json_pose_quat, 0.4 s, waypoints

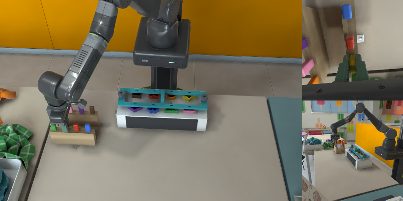R 638 -307 99, 0 0 -100, 100 5 0, 11. Base. Camera 1396 104 1125, -67 -8 -74, -11 99 0
{"arm": {"position": [0.638, -0.307, 0.099], "rotation": [0.002, -0.688, -0.725, 0.000], "gripper": 0.011}, "base": [0.000, 0.000, 0.000]}

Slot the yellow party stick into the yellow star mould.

{"arm": {"position": [0.633, -0.297, 0.206], "gripper": 0.008}}
